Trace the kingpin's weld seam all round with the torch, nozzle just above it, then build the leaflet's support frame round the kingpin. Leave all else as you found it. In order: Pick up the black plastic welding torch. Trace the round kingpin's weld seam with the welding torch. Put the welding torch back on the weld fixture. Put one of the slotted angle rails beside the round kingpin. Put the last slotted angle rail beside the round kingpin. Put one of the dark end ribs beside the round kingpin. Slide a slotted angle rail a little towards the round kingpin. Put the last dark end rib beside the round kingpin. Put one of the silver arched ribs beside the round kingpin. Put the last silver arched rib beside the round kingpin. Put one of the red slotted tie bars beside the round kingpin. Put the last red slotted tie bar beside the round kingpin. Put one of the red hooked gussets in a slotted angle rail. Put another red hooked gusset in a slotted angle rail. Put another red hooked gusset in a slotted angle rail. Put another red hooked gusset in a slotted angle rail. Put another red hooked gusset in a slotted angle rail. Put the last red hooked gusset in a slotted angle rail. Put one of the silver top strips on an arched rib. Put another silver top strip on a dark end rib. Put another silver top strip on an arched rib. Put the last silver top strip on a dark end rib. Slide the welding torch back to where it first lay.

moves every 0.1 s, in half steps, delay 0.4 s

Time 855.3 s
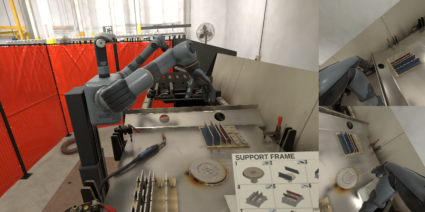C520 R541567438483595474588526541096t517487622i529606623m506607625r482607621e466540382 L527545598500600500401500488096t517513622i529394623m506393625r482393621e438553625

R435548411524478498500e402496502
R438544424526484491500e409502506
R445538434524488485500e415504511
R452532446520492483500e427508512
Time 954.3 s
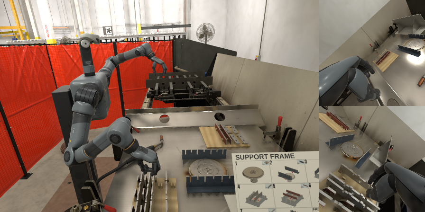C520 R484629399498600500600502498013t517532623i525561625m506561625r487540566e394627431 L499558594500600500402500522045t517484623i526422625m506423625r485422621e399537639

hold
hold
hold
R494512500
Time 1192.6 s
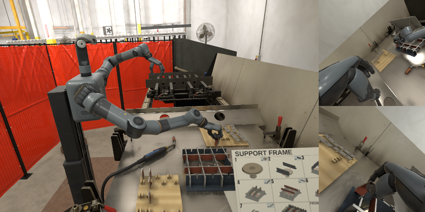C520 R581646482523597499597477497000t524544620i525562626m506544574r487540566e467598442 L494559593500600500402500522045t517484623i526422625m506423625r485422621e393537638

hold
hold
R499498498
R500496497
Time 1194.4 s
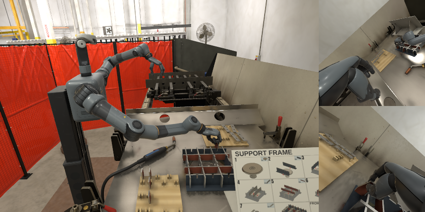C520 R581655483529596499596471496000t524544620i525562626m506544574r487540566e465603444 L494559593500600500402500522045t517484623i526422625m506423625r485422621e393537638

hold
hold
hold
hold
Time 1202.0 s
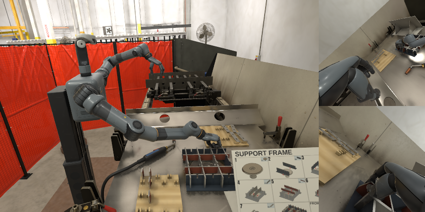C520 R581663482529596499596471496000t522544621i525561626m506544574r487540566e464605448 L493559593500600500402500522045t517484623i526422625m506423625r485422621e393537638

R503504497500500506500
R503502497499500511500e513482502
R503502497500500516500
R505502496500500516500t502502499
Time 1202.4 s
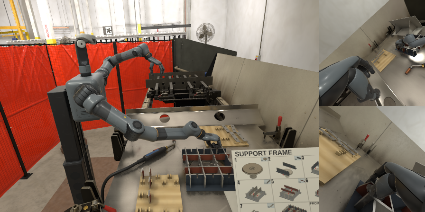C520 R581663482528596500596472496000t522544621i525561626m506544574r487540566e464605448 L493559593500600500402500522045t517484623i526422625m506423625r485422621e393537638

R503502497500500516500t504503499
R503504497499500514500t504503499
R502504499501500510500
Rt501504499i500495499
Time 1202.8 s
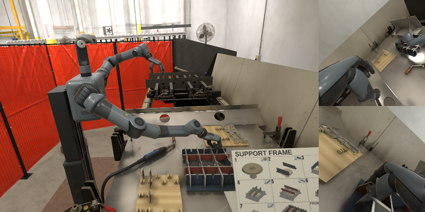C520 R581664482519598500598481496000t522543621i525561625m506544574r487540566e467602450 L494559593500600500402500522045t517484623i526422625m506423625r485422621e393537638

R500500500500500503500t498504499
hold
hold
R500502500
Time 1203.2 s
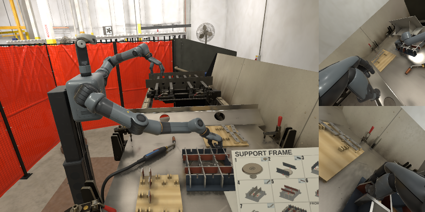C520 R581664482511599500599489496000t525542621i525560625m506544574r487540566e469599453 L494559593500600500402500522045t517484623i526422625m506423625r485422621e393537638

hold
hold
hold
Rt498494502i500502500
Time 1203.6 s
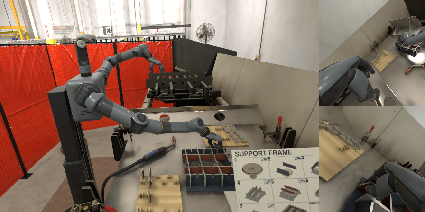C520 R581664482510599500599490496000t524542622i525560626m506544574r487540566e470598454 L494559593500600500402500522045t517484623i526422625m506423625r485422621e393537638

Rt499492502
Ri500502500
Rt501494501i500502500
Rt502494501i500502500
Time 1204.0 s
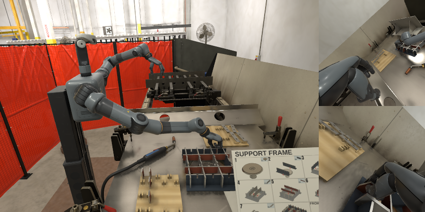C520 R581664482510599500599490496000t524542622i525560626m506544574r487540566e470598454 L494559593500600500402500522045t517484623i526422625m506423625r485422621e393537638

Ri500501500
Rt502494500
Rt501495500i500499499
Rt499494501
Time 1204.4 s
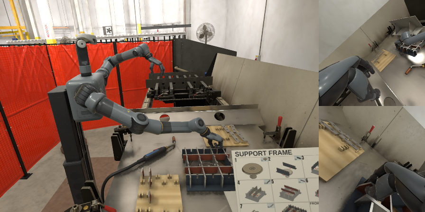C520 R581664482510600500599490496000t523537623i525562626m506544574r487540566e470598454 L494559593500600500402500522045t517484623i526422625m506423625r485422621e393537638

Rt497490502
Rt495490502i500499500
Rt495489502
Rt495489502
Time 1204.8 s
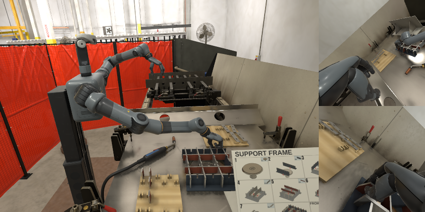C520 R581664482510600500599490496000t525537622i525562625m506544574r487540566e470598454 L494559593500600500402500522045t517484623i526422625m506423625r485422621e393537638

R496498498t497490502
R495482497t500491502
R495462497t503491502
R496442498t504493501
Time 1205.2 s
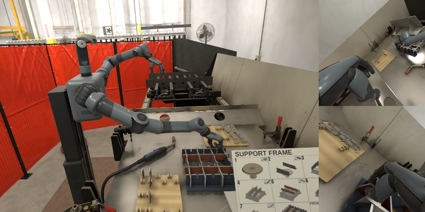C520 R582664482510600500599490496002t521534623i525562625m506544574r487540566e470598454 L494559593500600500402500522045t517484623i526422625m506423625r485422621e393537638

R495432497t503495501
R488434495500496500500t500497500
R481450493500488500500t498499500e492488447
R475472489500476503500e489488444
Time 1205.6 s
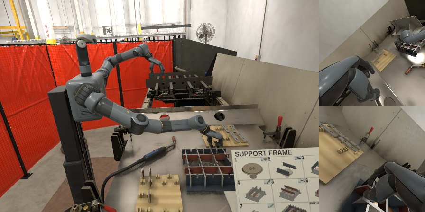C520 R581659482510600500599490496011t522525625i525561625m506544574r487540566e470598451 L494559593500600500402500522045t517484623i526422625m506423625r485422621e393537638

R470492486500466503500e483492446
R464500486500462503500e479492444
R460502484500462503500e476490444
R459500482500462503500
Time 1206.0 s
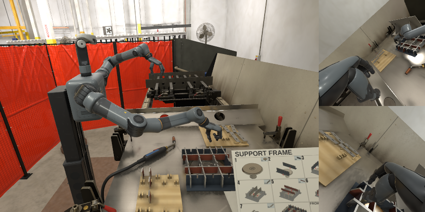C520 R578646481511599500599489502014t522522625i525561625m506544574r487540566e469595442 L494559593500600500402500522045t517484623i526422625m506423625r485422621e393537638

R459500482500462503500
R459500482500462503500
R459500482500462503500
R458500481500462503500
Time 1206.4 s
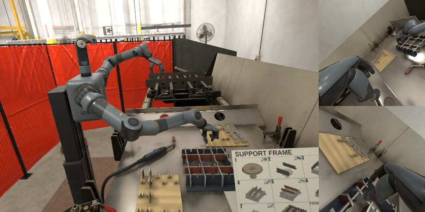C520 R570645477509600502595491529014t521522625i525561625m506544574r487540566e465594430 L494559593500600500402500522045t517484623i526422625m506423625r485422621e393537638

R459500482501462502500
R459500482501462502500
R459500482500462503500
R460500484500462503500
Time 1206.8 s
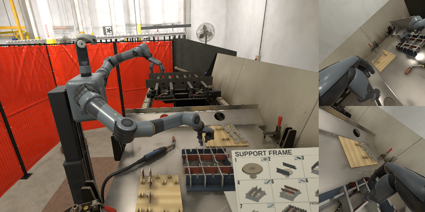C520 R561645474508600503583492554014t521522625i525561625m506544574r487540566e460590420 L494559593500600500402500522045t517484623i526422625m506423625r485422621e393537638

R460500484500462503500
R459500482500462503500
R459500482500462503500
R459498482500462503500
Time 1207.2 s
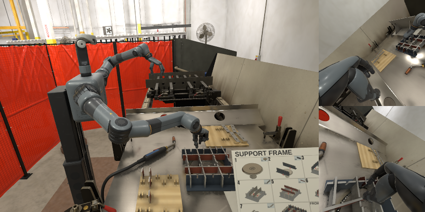C520 R552645470506600505565492576014t521522625i525561625m506544574r487540566e456586413 L494559593500600500402500522045t517484623i526422625m506423625r485422621e393537638

R459500482500462503500
R459500482500462503500
R460500484500462503500
R462500483500462503500
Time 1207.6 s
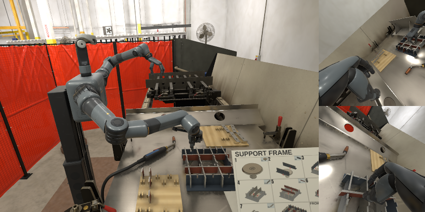C520 R544644467504600505542493591014t521522625i525561625m506544574r487540566e454585410 L494559593500600500402500522045t517484623i526422625m506423625r485422621e393537638

R460500481498462501500
R459500482498462501500
R457500484498462501500
R459498485498464501500
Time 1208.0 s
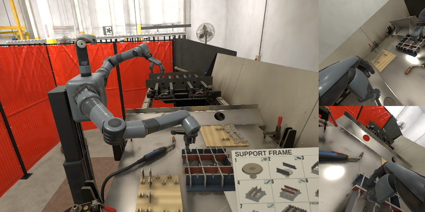C520 R535644463502600506515494599014t521522625i525561625m506544574r487540566e452585408 L494559593500600500402500522045t517484623i526422625m506423625r485422621e393537638

R460498484498464501500e498488494
R460498484500462500500
R460498484500462500500
R459500482498462501500
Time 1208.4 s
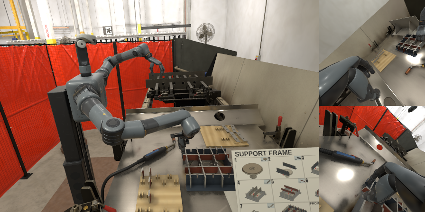C520 R526644460501600505487495599014t521522625i525561625m506544574r487540566e451584407 L494559593500600500402500522045t517484623i526422625m506423625r485422621e393537638

R459500482498462501500
R457500484500464500500
R457500484499464498500
R459498482497462500500
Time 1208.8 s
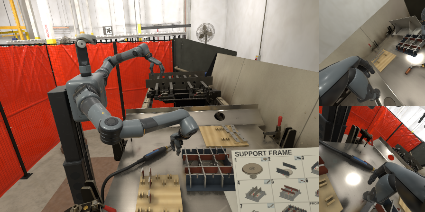C520 R517644456500600505460496591014t521522625i525561625m506544574r487540566e450582405 L494559593500600500402500522045t517484623i526422625m506423625r485422621e393537638

R460498484498462501500
R459500485498464501500
R459500485500464500500
R459498482500464500500
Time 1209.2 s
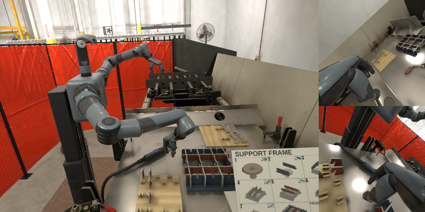C520 R508644452500600504436497577014t521522625i525561625m506544574r487540566e448581403 L494559593500600500402500522045t517484623i526422625m506423625r485422621e393537638

R459498482497462500500
R459500485497462500500
R459500485500464500500e488484489
R460498484500464500500e487480488
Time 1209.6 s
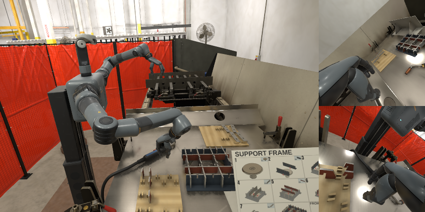C520 R499643449499600503417498556014t521522625i525561625m506544574r487540566e446580402 L494559593500600500402500522045t517484623i526422625m506423625r485422621e393537638

R463498484497462500500
R470500489497462500500
R475506492500468500500
R474514491500476500500
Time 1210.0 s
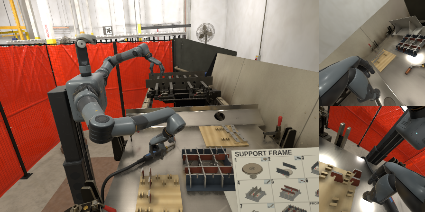C520 R490643445499600502405499531014t521522625i525561625m506544574r487540566e443577399 L494559593500600500402500522045t517484623i526422625m506423625r485422621e393537638

R475524489500484500500
R484532493
R490530498
R496516498
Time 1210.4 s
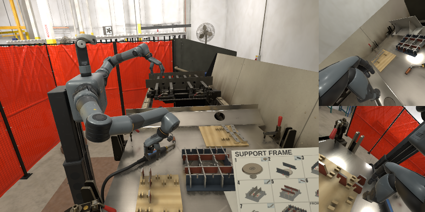C520 R484644443500600501400500506014t521522625i525561625m506544574r487540566e441575397 L494559593500600500402500522045t517484623i526422625m506423625r485422621e393537638

hold
R500500500
hold
Rt501507500
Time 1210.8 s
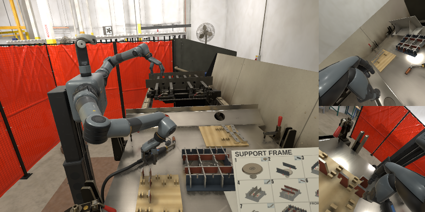C520 R480650442500600501400500501014t521522625i525561625m506544574r487540566e439576397 L494559593500600500402500522045t517484623i526422625m506423625r485422621e393537638

Rt501508499
Rt501509499
hold
hold
Rt500502500
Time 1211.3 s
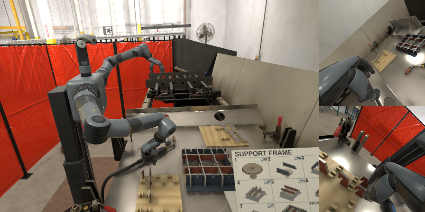C520 R480650441500600501400500501011t522525625i525561625m506544574r487540566e439576397 L494559593500600500402500522045t517484623i526422625m506423625r485422621e393537638

hold
hold
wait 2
R500516503499502498500
R500530506497504497500
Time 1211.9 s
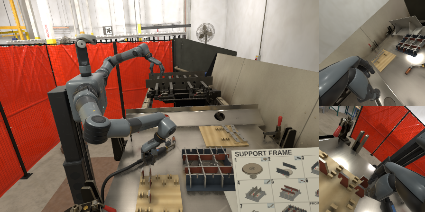C520 R480650441500600501400500501004t522532624i525561625m506544574r487540566e439576397 L494559593500600500402500522045t517484623i526422625m506423625r485422621e393537638

R500534506
R500532503
R498530501500502500500
R498524501
R500512500
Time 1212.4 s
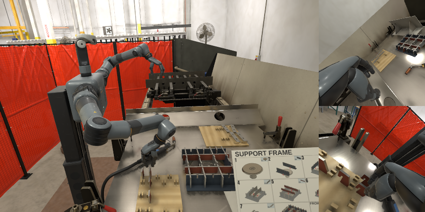C520 R480654442501600500400501503004t522532624i525561625m506544574r487540566e439578397 L494559593500600500402500522045t517484623i526422625m506423625r485422621e393537638

R500504500
hold
hold
Rt500507499i500498500
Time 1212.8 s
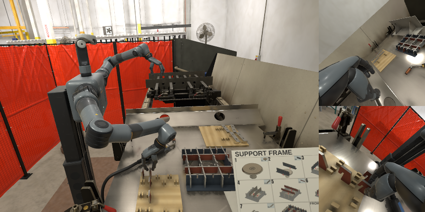C520 R480660442500600500400500504004t522532624i525561625m506544574r487540566e440581398 L494559593500600500402500522045t517484623i526422625m506423625r485422621e393537638

Rt501511497i500495499
Rt501511496
Rt502511496i500495498
Rt502511495
Rt501511495
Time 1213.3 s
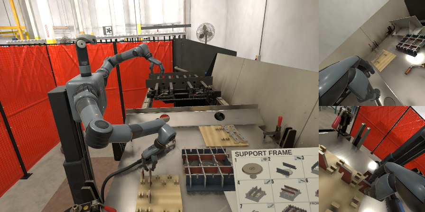C520 R480660442501600500400501504000t522536624i525560625m506544574r487540566e440582398 L494559593500600500402500522045t517484623i526422625m506423625r485422621e393537638

Rt501511495
hold
Rt501508497
Rt501507498
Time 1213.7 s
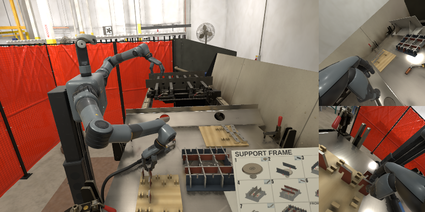C520 R480660442501600500400501504000t524542621i525560625m506544574r487540566e440582398 L494559593500600500402500522045t517484623i526422625m506423625r485422621e393537638

hold
hold
R500482500
R500464500
